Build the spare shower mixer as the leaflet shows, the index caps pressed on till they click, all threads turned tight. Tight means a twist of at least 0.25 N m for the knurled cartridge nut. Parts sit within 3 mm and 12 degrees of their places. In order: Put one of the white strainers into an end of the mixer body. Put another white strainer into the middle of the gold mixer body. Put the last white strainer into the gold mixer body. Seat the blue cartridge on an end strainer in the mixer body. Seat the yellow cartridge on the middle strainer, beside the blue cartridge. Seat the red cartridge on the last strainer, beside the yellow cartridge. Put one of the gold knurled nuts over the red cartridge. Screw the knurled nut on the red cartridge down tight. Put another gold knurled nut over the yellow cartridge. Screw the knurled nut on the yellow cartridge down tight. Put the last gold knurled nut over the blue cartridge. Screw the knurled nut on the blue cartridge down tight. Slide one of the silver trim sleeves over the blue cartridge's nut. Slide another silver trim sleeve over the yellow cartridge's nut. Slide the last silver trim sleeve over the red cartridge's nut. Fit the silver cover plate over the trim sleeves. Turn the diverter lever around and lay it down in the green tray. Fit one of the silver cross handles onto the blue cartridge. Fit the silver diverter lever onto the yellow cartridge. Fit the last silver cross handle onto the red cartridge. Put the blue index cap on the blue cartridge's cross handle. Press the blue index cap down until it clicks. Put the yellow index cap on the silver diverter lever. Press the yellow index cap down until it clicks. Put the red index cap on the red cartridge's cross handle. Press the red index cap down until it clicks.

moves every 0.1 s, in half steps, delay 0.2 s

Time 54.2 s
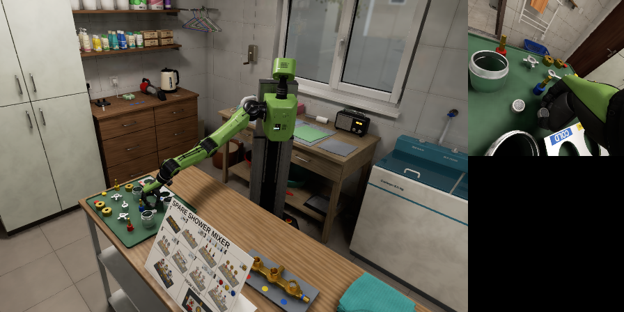C528 R406731557500600500401500490021t515527624i524561626m506565625r490540566e470685623

Rm500497499r500500497
Rt501508499
R500492500t501508498i499495498m500497499r500500497
R500478500t501509498i499494498r500500497
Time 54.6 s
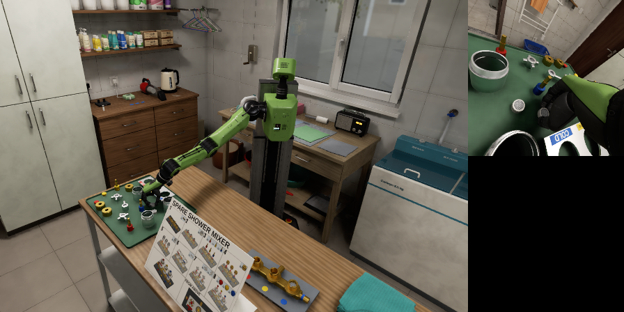C528 R406731557500600500401500490019t515528624i524560626m506563625r490540563e470685623

R500460500500502500500m500496499
R500444500500504500500r500501497
R502428500
R502412500500500500500
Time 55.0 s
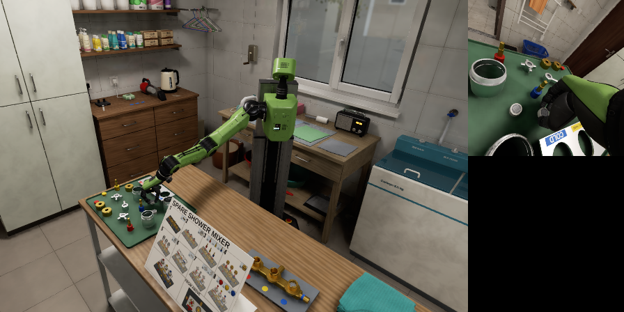C528 R406725557500600500400500491018t515529624i524560626m507562625r490540560e469684623

R518414492500494500500r500501498
R546432475500486500500
R566460465500480500500t501510497r500501498
R571484461500480500500t501512497i499494498m499496498r500501498
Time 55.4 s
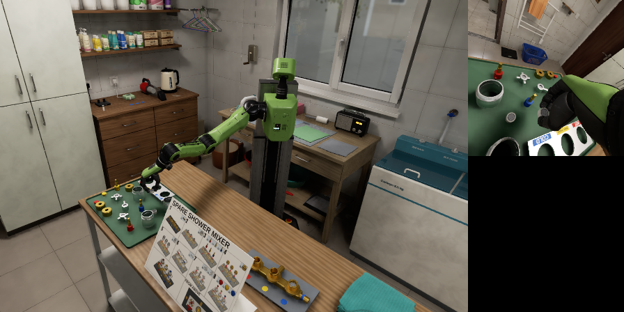C528 R408708555500600500401500489018t515529624i524560626m507562625r490542558e467679622

R564498465500482500500t501513497i499493498m499495498r500501499
R550502471500484500500t501509497i499495498m500497498
R532500480500488500500t501508498
R516498490m500496499
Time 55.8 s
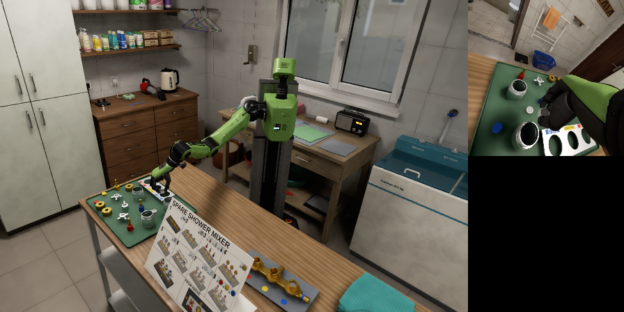C528 R423704548499600500403499475017t515530624i524560625m506562625r490543556e471682620

R504498496
R500500498500500498500
hold
hold
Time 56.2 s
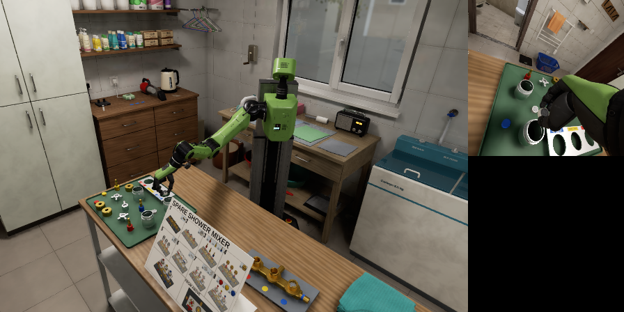C528 R425704546500600500404499471017t515529624i524560625m506562625r490543556e473684619

B501500504
B505500513
B511500526
R504502496 B517500536
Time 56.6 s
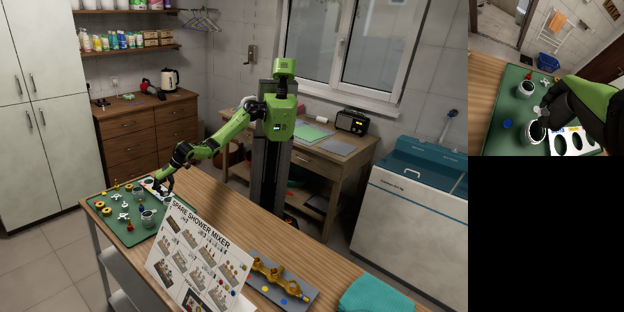C528 R427704544500600500405500470017t515529624i524560625m506562625r490543556e473683618

R504502496 B522501545
R504502498 B525501552
B528501558
B530501562
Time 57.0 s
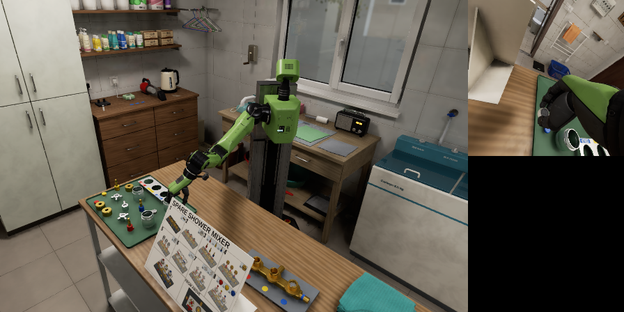C528 R451705516500600500410500456017t515529624i524560625m506562625r490543556e484683599

B531501565
B530501566
R502498500 B528501563
B525501557
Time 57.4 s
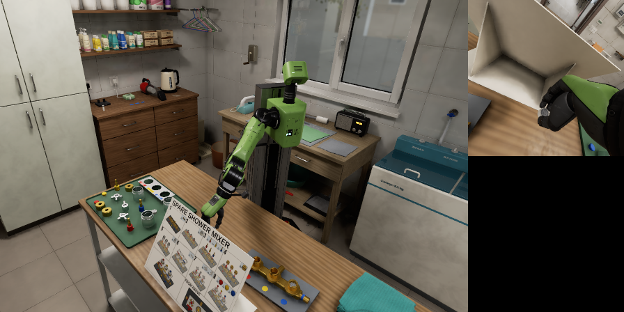C528 R492705482500600500421500438017t515529624i524560625m506562625r490543556e506683570

B522500549
Rt500509498i499496499m500496498 B517500538
B512500528
R496498502 B506499516
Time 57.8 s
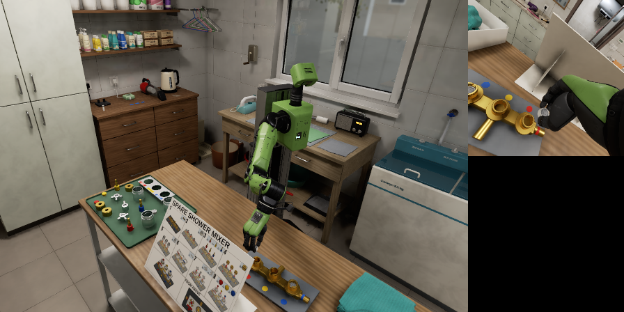C528 R530705461500600500433500426017t515529624i524560625m506562625r490543556e531683549

R496498502
hold
hold
hold
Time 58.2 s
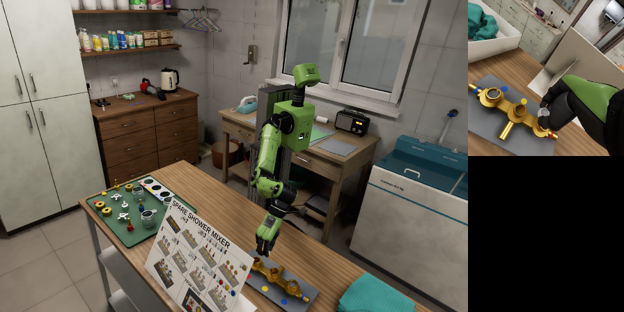C528 R538705457500600500435500424017t515529624i524560625m506562625r490543556e538684544

hold
hold
hold
hold
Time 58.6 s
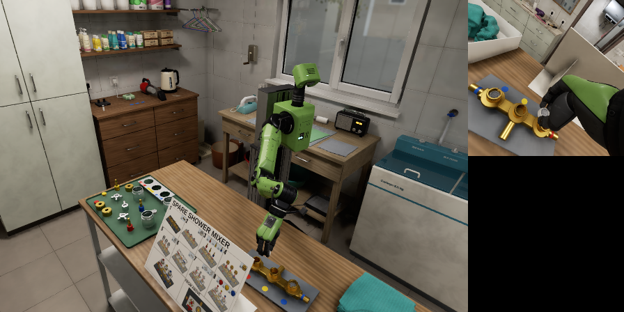C528 R539705457500600500436500423017t515529624i524560625m506562625r490543556e538683544

R512500486500490500500 B500500500
R526502472500480500500
R533516462500476500500
R531532462500476500500
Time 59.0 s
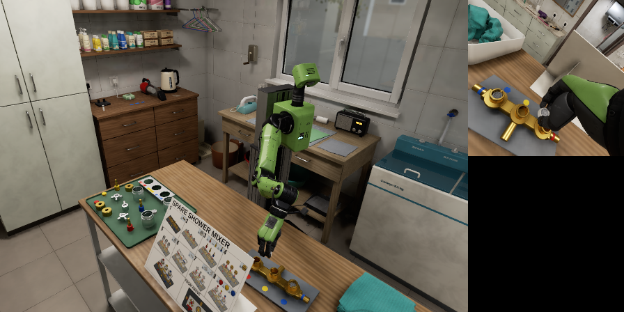C528 R540705455500600500440500420017t515529624i524560625m506562625r490543556e539683543

R520544476t499510497
R508546490498496500500t500511497i499495499m500495498
R502534498t500510497m500496498
R500520500t500509498i499496499
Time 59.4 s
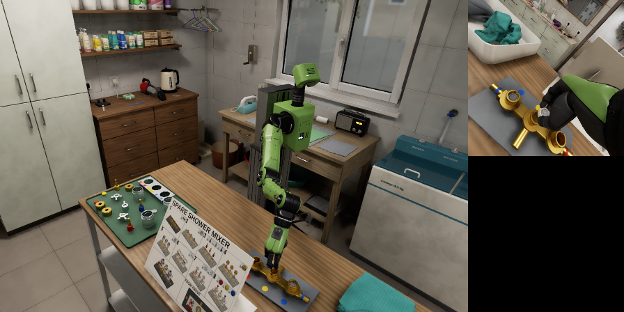C528 R546712449500600501451501413017t515529624i524560625m506562625r490543556e545681541

R500510502
hold
R502500500
hold
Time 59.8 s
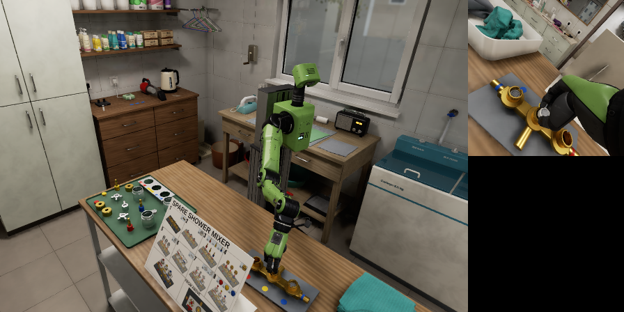C528 R546716449500600500451500413017t514529624i524560626m506562624r490543556e545683542

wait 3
R498500500
R498502500
R498504500
R500508500
R500508500
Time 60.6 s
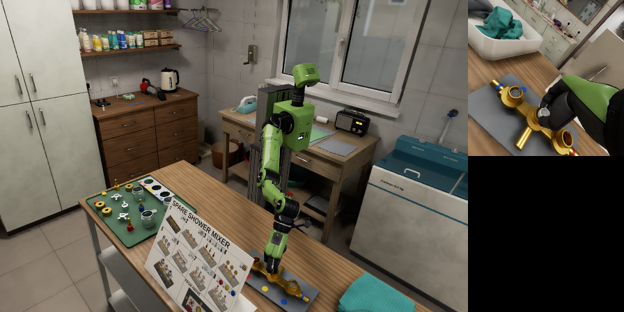C528 R546716449500600500451500413017t514529624i524560626m506562624r490543556e545683542

R502506500
hold
R500502500
hold
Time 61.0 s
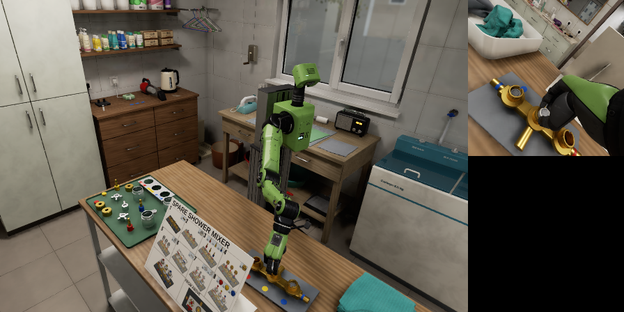C528 R546718449500600500451500413017t514529624i524560626m506562624r490543556e545683543

hold
R500498500t501505499i500498499m500498499
Rt500499500i500499500m500499500
Rt500498500i500502500m500501500
Rt500497500i500503500m500503500
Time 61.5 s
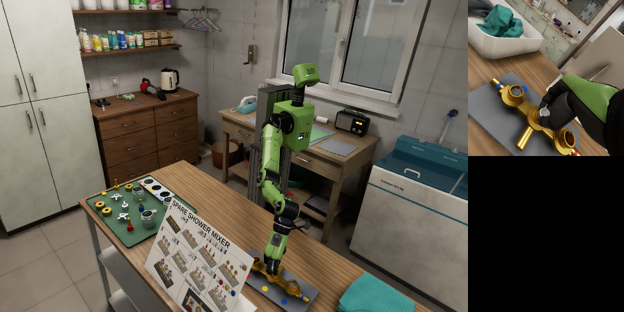C528 R545718449500600500451500413018t514529624i524560626m506563624r490543556e545683543

R500496500t500497500i500504500m500504500
R500494500t500494500i500510500m500507500r500499502
R500484500t500496500r500498506
R502472502t501498500m500504501r500497507
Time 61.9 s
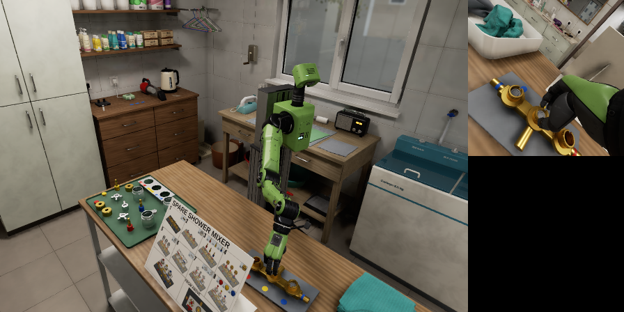C528 R545718449500600500451500413025t514525624i524563626m506566624r490543556e545683543

R500456502r500498506
R498448508502502500500r500499504
R490454534502514500500r500500503
R485468562500528500500
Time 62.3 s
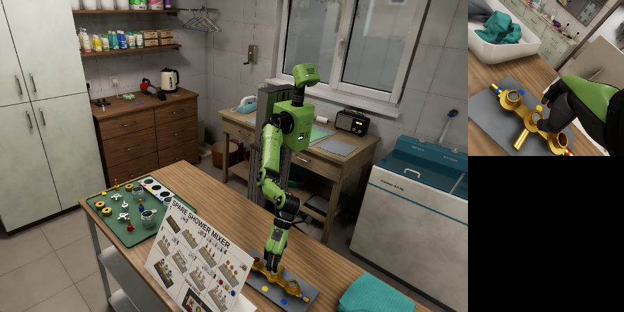C528 R545710449500600500450500413034t515522624i524571626m506571625r490540563e545681542

R481484574500534500500
R481494572500534500500
R483500560502528500500
R489502546502522500500
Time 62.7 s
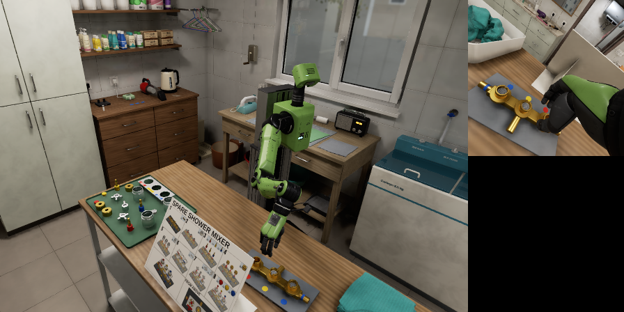C528 R542704462500600499434500425034t515522624i524571626m506571625r490540566e539686545

R492502526502514500500
hold
hold
hold
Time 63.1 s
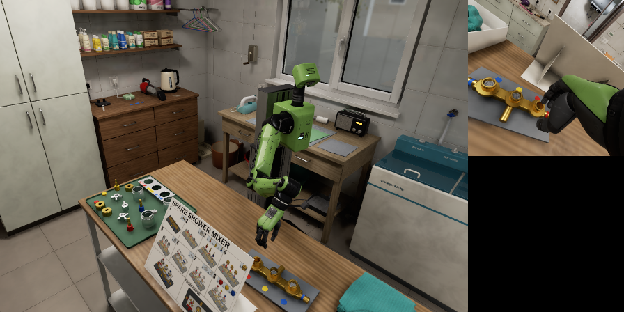C528 R540704470500600500425500434034t515522624i524571626m506571625r490540566e534689548

B500500499
B499500493
B498500482
B497500468
R496498502 B496500456
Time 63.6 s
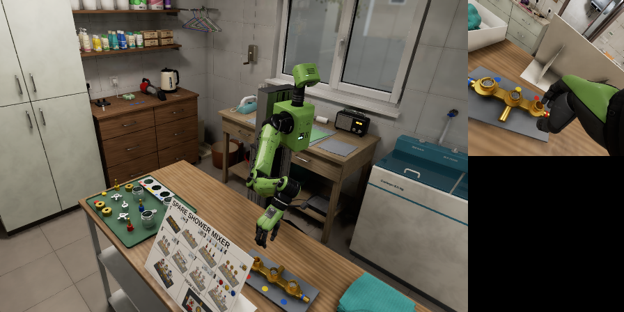C528 R539705470500600500424500435034t515522624i524571626m506571625r490540566e533689548

B494500446
B493500437
B493500430
R498500502 B492501426
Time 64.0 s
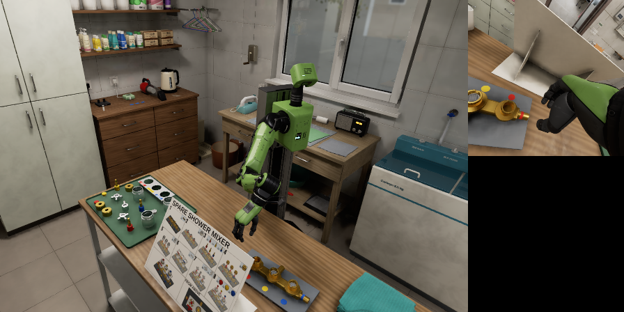C528 R515704478500600500417500445034t515522624i524571626m506571625r490540566e519689557

B492501423
B492501424
R502498500500500500500 B492501427
B493500433
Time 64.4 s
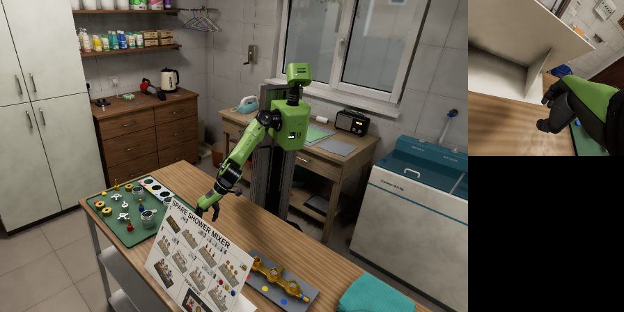C528 R475705500500600501407500464034t515522624i524571626m506571625r490540566e497689576

B494500439
B494500448
B495500459
B497500471
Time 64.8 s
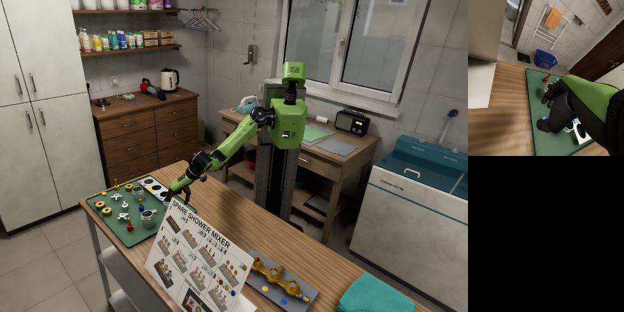C528 R444704528500600500401500484034t515522624i524571626m506571625r490540566e481689597

R504500498 B499500483
hold
R502500498500500500500
hold
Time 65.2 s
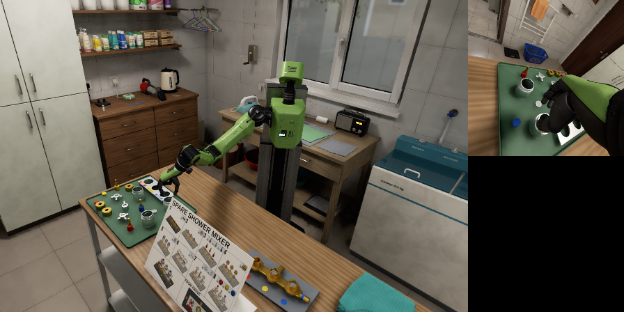C528 R432704543500600500400500494034t515522624i524571626m506571625r490540566e475689608

hold
hold
R486500500500502500500
R470500500
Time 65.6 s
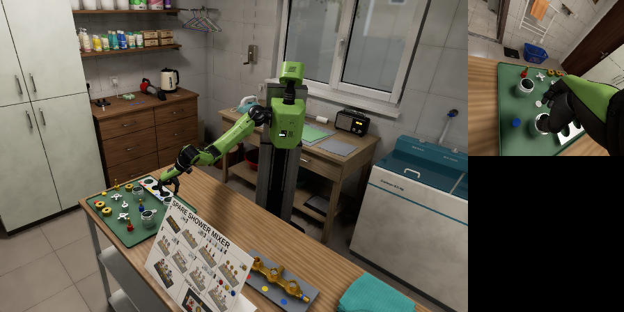C528 R432704542500600500400500494034t515522624i524571626m506571625r490540566e475689608

R454500503500504500500
R444500503
R440498503
R442498503
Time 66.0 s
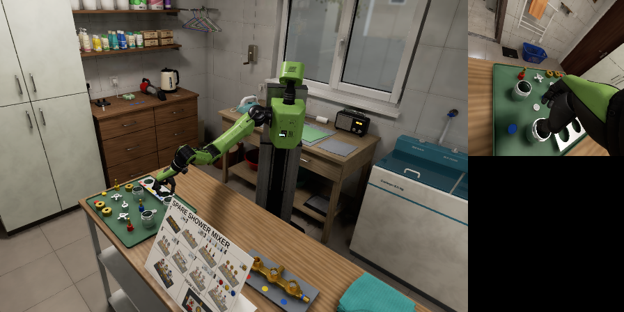C528 R426705542500600501400501496034t515522624i524571626m506571625r490540566e474687607

R452500503
R464500503500498502500
R480500502
hold
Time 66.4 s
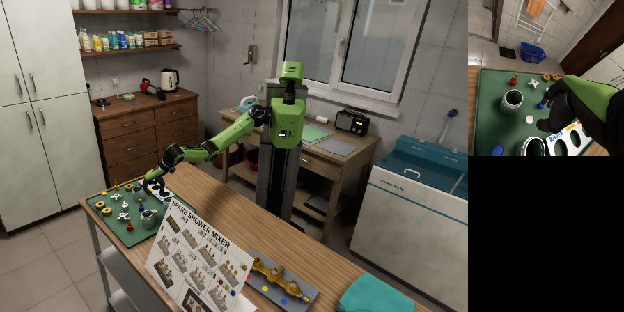C528 R414705543501600500400501496034t515522624i524571626m506571625r490540566e472681606

hold
R500498500500500500500
hold
hold
R502516498
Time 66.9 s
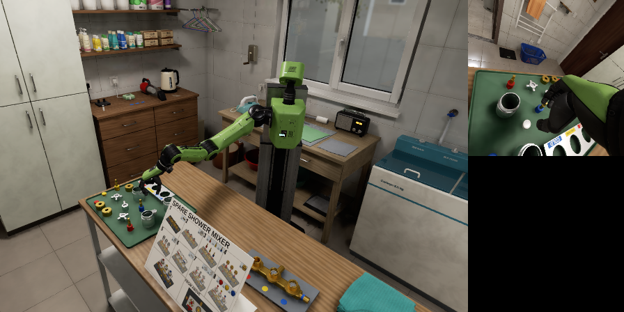C528 R411705543500600500400500495034t515522624i524571626m506571625r490540566e471680606

R504536496
R504556496500502500500
R500566500
R500572500
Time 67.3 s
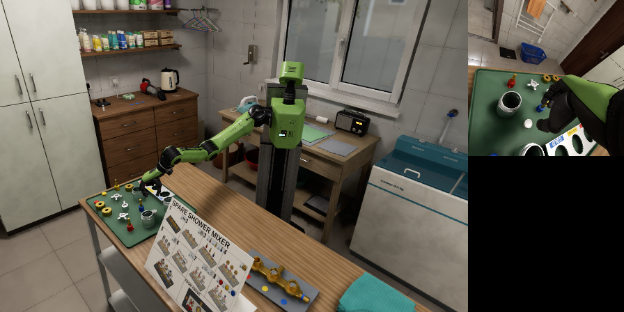C528 R411708543500600500400500495034t515522624i524571626m506571625r490540566e472681606

R502572500
R502562500
R500548500500498500500
R500530500
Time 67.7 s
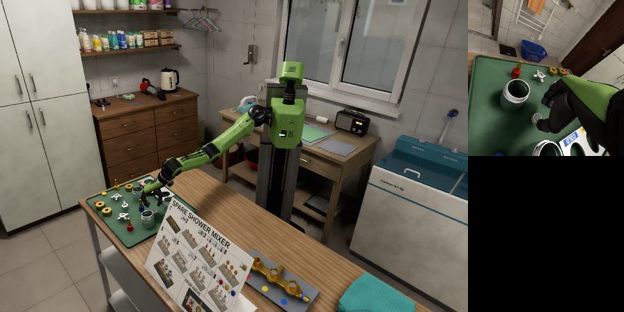C528 R412723543500600500400500496034t515522624i524571626m506571625r490540566e474686607

R502518500
R500508500
R500504500
hold
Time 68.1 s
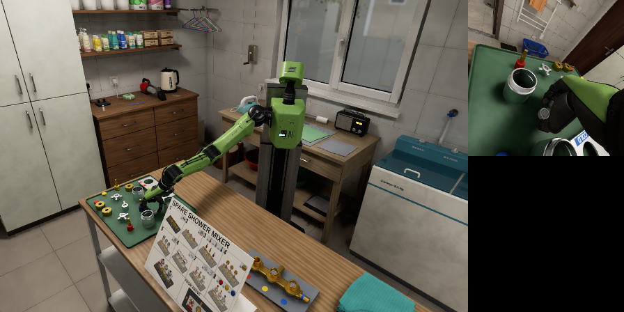C528 R412731543501600500400501495034t515522624i524571626m506571625r490540566e475688608

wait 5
R500498502500500502500t500502500i500498500m500499500
Rt500507499i500496499m500497499r500500499
R498500502t500505500i500494500m500495500r500500501
Rt500504500i500495500m500495500
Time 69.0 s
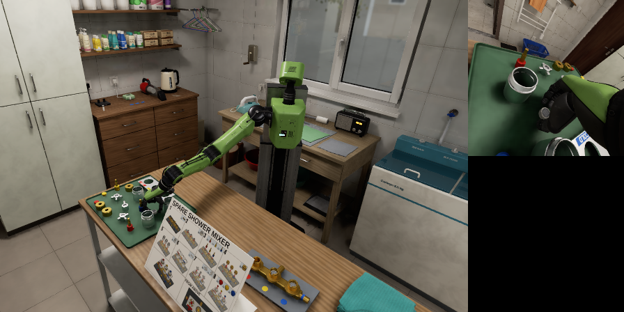C528 R412731543500600500400500495034t515523624i524571626m506571625r490540566e475689608

Rt500503500i500496500m500496500r500500501
Rt500503500i500494500m500495500
Rt500504500m500495500
Rt500499500i500495500m501500500
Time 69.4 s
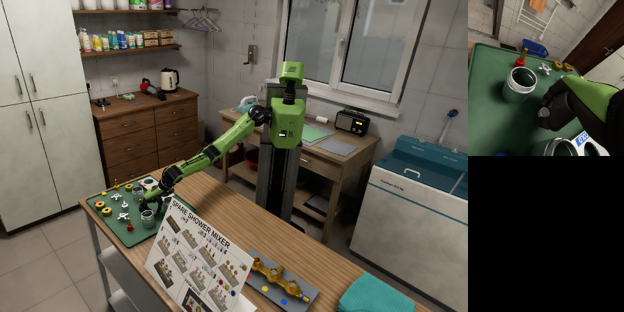C528 R411731543500600500400500495022t515528624i524565625m506566625r490540566e475689608

Ri500494500m500501500
Rt500505499i499498499m500497499
Rt501512497i499497498m500494498r500500497
R502498500t501511497
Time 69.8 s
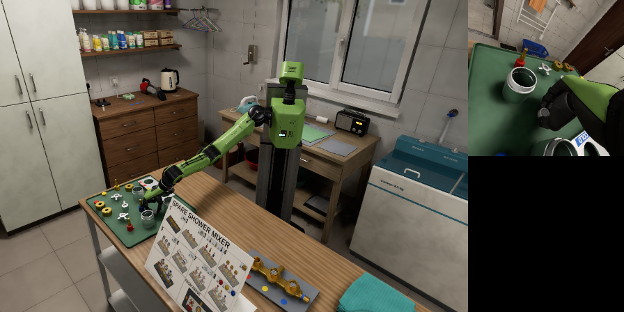C528 R411731543500600500400500495020t515527625i524560626m507564626r490540566e475689608

R502486500500502500500t501508498m500496499r500500497
R500472500500504500500t501509498r500500497
R500452500t501510498i499496499m499495498
R502438502500502500500r500500497
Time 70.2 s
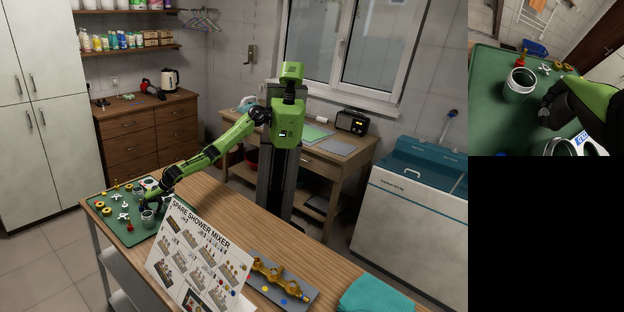C528 R411730543500600500400500495017t515529624i524560625m507563625r490540563e474689608

R500420500m500494498r500501497
R504412500
R530422500r500501497
R558442497
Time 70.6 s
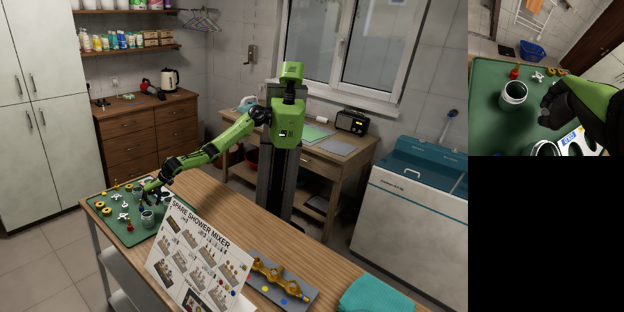C528 R411717543500600500400500497017t515530624i524560625m506563625r490540560e473685608

R572468497500498500500t500511497i499495499r500501498
R574490497502496500500t500512496m499493497
R564502497502496498500t501514496i499494498r500501499
R550504497500496498500m499492497r500501499
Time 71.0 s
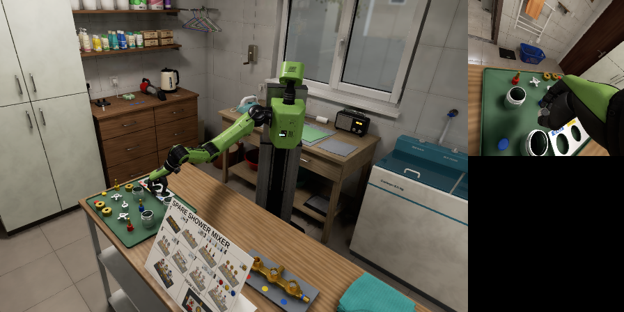C528 R421704543499600499400499497017t515530624i524560625m507563626r490542557e473685608

R528502498
hold
hold
hold
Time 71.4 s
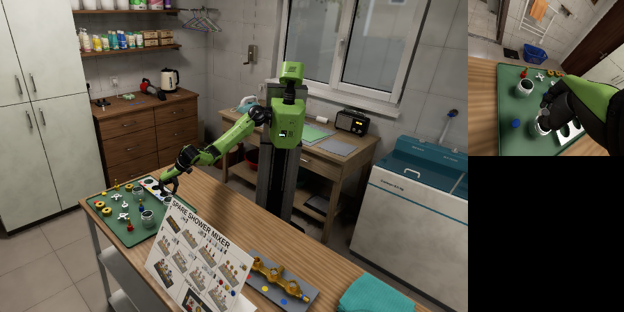C528 R432704542499600500400499494016t515530624i523560625m506563625r490543556e475689608

R502500500 B500500502
B502500510
B504500522
B506500534
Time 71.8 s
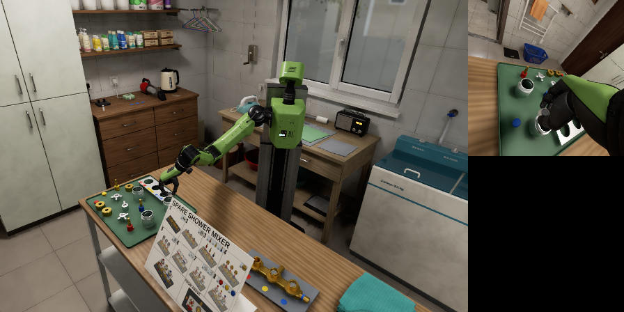C528 R432704542500600500400500494016t515530624i523560625m506563625r490543556e475689608

R502500496 B507500544
R502500498500498500500 B509500553
R502500500 B510501561
Rt500514496 B511501568
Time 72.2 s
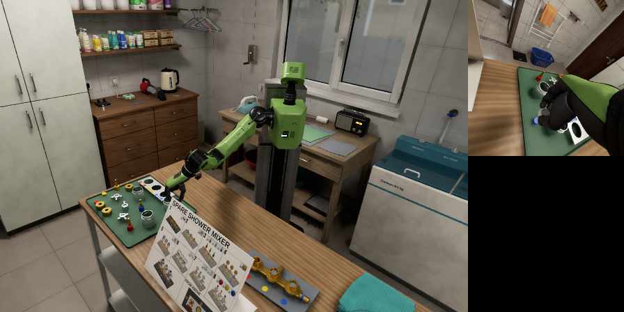C528 R444704527500600500401500485016t515530624i523560625m506563625r490543556e481689596

R502500500 B512501574
B513501577
R502498500 B513501579
B513501578
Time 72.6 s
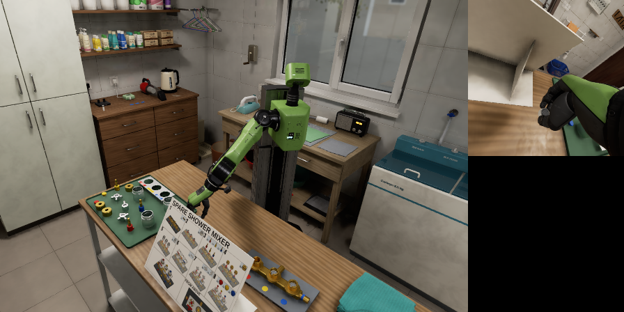C528 R475705498500600500406500465016t515530624i523559625m506563625r490543556e497689574

B513501577
B513501574
B512501569
B511501563
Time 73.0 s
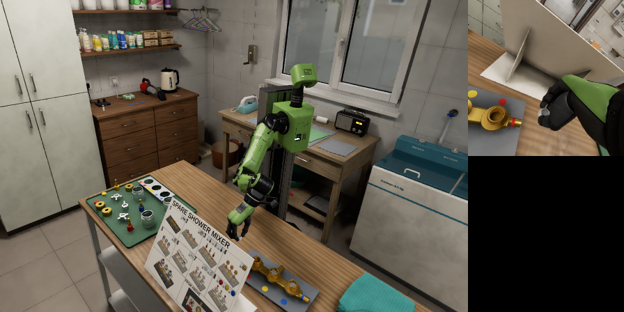C528 R518704473500600500417500444016t515530624i523559625m506563625r490543556e521689552

B509501554
B507500545
B506500535
R498500502 B504500525
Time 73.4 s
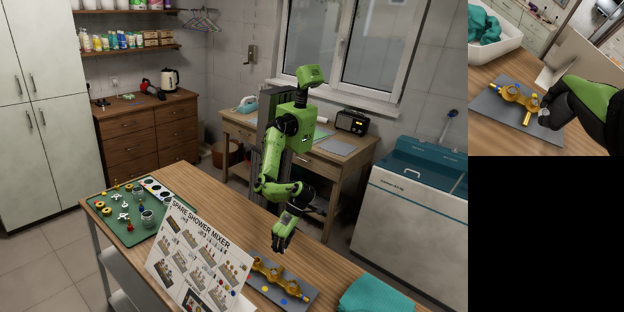C528 R556704460500600500430500429016t515530624i523559625m506563625r490543556e545689538

R498500500 B502500513
R496498500 B497500504
B485500500
R498498502 B469500499
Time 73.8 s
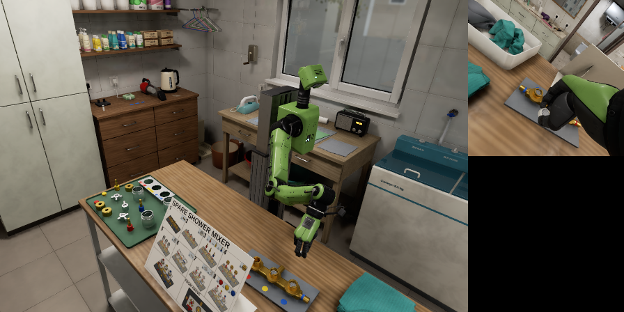C528 R573705457500600500436500424016t515530624i523559625m506563625r490543556e555689534

B456500499
B448500500
B446500500
Rt499514496i499495499 B449500500
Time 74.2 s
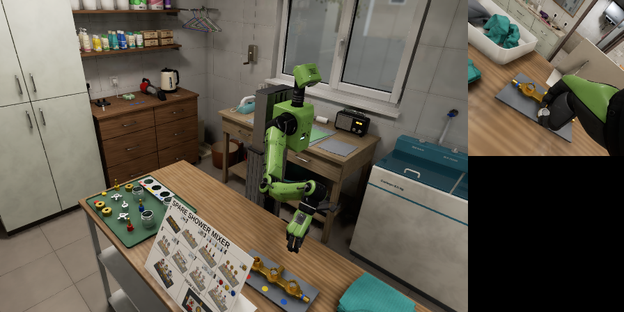C528 R564705465500600500435500424016t515530624i523559625m506563625r490543556e546689542

R502502498500500500500 B459500500
B472500500
B488500499
B498500492
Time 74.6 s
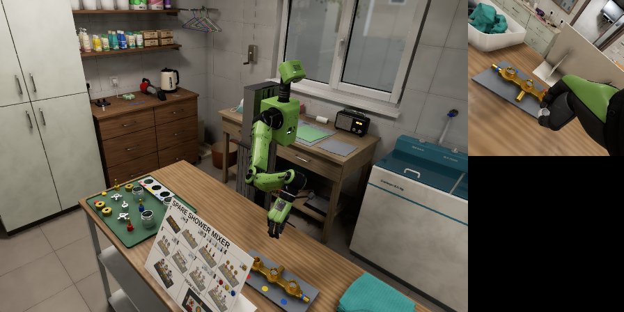C528 R549704482500600500435500424016t514530624i523559625m506563625r490543556e532689558

B501500482
B501500478
B500500486
hold
